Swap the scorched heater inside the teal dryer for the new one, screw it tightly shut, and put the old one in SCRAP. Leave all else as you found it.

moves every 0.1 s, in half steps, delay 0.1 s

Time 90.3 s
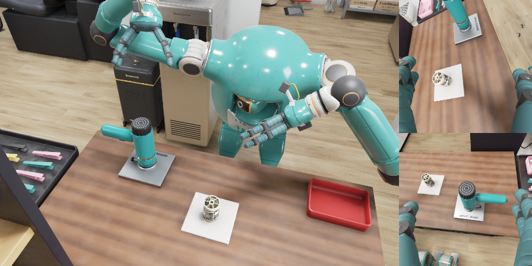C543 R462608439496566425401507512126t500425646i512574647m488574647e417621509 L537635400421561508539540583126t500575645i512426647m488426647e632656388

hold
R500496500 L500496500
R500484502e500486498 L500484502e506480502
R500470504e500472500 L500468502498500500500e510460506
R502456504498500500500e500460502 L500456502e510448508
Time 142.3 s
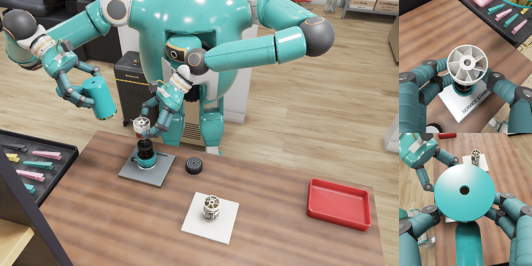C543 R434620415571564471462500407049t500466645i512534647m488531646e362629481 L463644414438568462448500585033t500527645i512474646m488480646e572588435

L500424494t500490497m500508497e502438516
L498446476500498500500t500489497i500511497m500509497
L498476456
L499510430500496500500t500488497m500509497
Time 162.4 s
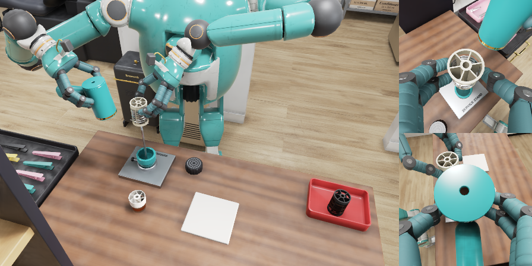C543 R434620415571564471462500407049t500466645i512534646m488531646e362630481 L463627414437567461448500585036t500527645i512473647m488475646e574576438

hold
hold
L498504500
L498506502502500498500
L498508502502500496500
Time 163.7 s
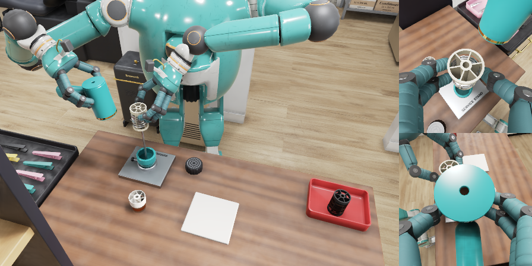C543 R434620415571564471462500407049t500466645i512534646m488531646e362630481 L462631414438568462448500585036t500527645i512473647m488475646e572579437

hold
L500500500
hold
L500502500
L500516500
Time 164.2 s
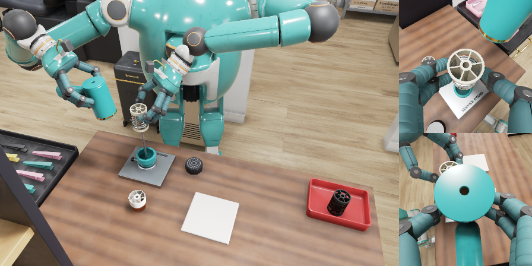C543 R434620415571564471462500407049t500466645i512534646m488531646e362630481 L462632414438568462448500585036t500527645i512473647m488475646e572579437

L500532500
L500548500
L500560498e496540492
L500566500e494544494
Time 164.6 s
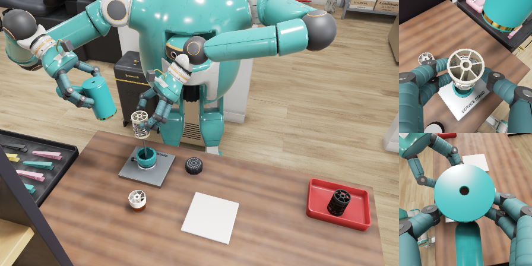C543 R434620415571564471462500407049t500466645i512534646m488531646e362630481 L462642414438569462448500585036t500527645i512473647m488475646e571586435

L500566500
L500566500
L500566500
L500554498
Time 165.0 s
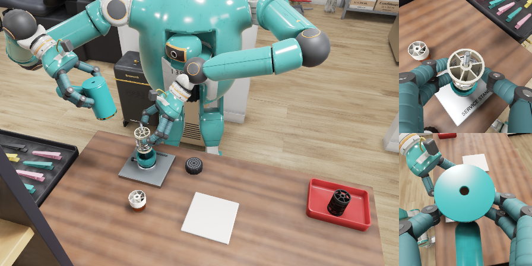C543 R434620415571564471462500407049t500466645i512534646m488531646e362629481 L462657414438569462448500585036t500527645i512473647m488475646e571598434

L500544500
L500532500
L500522500e496512498
L500510500
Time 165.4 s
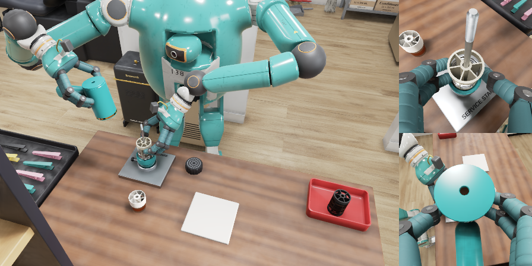C543 R434620415571564471462500407049t500466645i512534646m488531646e362629481 L462664414438569462448500585036t500527645i512473647m488475646e570604434

L500502500
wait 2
Lt500490497i500509498m500507498
Lt500497499i500503499m500502499
Lt500501500i500499500m500499500
Lt500502500i500498500m500498500
Lt500503500i500497500m500497500
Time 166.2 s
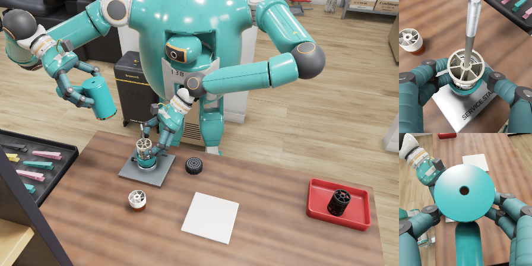C543 R434620415571564471462500407049t500466645i512534646m488531646e362630481 L462664414438569462448500585041t500530645i512471647m488472646e570604434

Lt500504500i500496500m500496500
Lt500512500i500489500m500488500
Lt500514500i500486500m500485500
hold
hold
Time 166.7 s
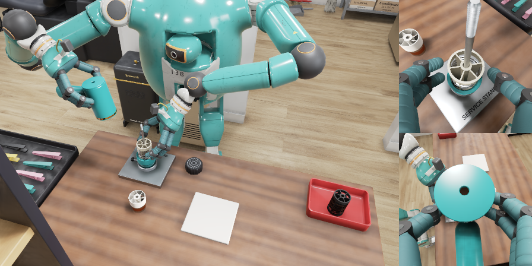C543 R434620415571564471462500407049t500466645i512534646m488531646e362630481 L462664414438569462448500585063t500541646i512460647m488461647e570604434

hold
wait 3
L502498500
L508488504
L518474510
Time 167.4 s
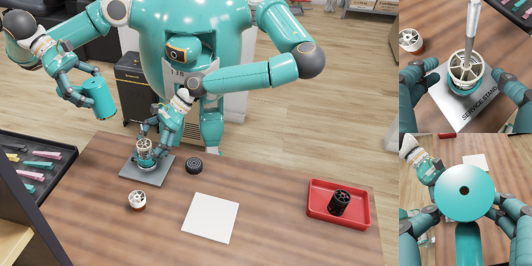C543 R434620415571564471462500407049t500466645i512534646m488531646e362630481 L462664414438569462448500585071t500545645i512456647m488457646e571603434

L532456516
L540446514500498500500
L544456494
L544472468500496500500
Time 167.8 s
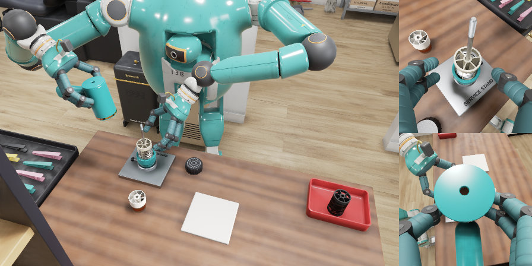C543 R434619416571564471462500407049t500466645i512534646m488531646e362630481 L470654416438568461447500585071t500545645i512456647m488457646e580595437

L542482444500494500500e530466516
L541490432500492500500e522470514
L533502430500492500500
L517518436500492500500
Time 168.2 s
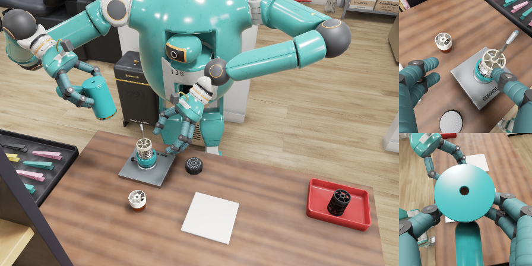C543 R434619415571564471462500407049t500466645i512534646m488531646e362629481 L479651403440568458443500582071t500545645i512456647m488457646e585590440

L495538438500492500500
L474552440500490500500
L462558452500492500500
L460556466500492500500
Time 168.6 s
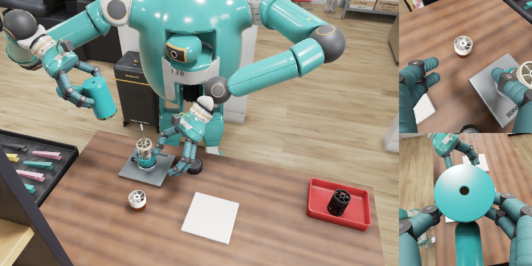C543 R434620415571564471462500407049t500466645i512534646m488531646e362629481 L478658391442569455439500579071t500545645i512456647m488457646e580595437

L468542480
L480524490
L492510496498498500500
hold
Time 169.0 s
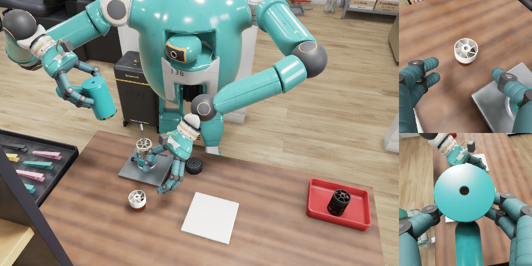C543 R434620415571564471462500407049t500466645i512534646m488531646e362629481 L471668386444569454436500577071t500545645i512456647m488457646e571603435

L500500500
Le498494498
hold
hold
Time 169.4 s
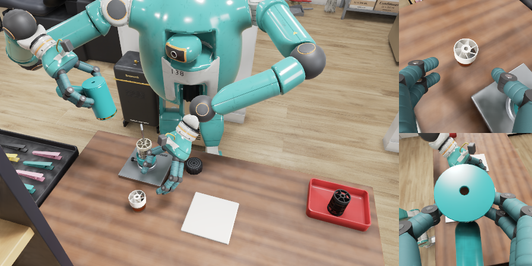C543 R434620415571564471462500407049t500466645i512534646m488531646e362629481 L470668386444568453435500576071t500545645i512456647m488457646e571604434

hold
hold
L492512492t500495500i500505500m500505500
L482526484
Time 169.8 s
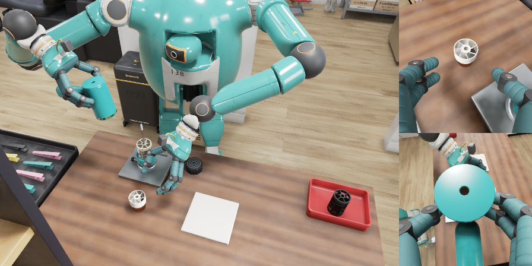C543 R434620415571564471462500407049t500466645i512534646m488531646e362629481 L470668386444568453435500576071t500545645i512456647m488457646e570604434

L474536480t500495500m500505500
L472538476t500495500i500505500m500505500
L474538478t500495500i500505500m500505500
L476532480t500495500i500505500m500505500
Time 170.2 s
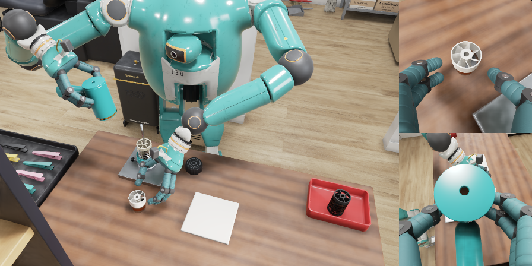C543 R434620415571564471462500407049t500466645i512534646m488531646e362629481 L465676381444568453435500576059t500538645i512462647m488463646e564608433

L480524484t500495500i500505500m500505500
L484518488t500495500i500505500m500505500
L492510494t500495500i500505500m500505500
Lt500495500i500506500m500505500
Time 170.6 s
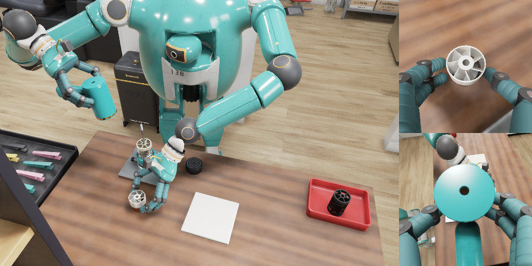C543 R434620415571564471462500407049t500466645i512534646m488531646e362629481 L461681378444568453435500576046t500532645i512468647m488469646e556613433

Lt500495500i500506500m500505500
L500500500t500495500i500506500m500505500
Lt500495500i500506499m500505500
Lt500499500i500501499m500505500
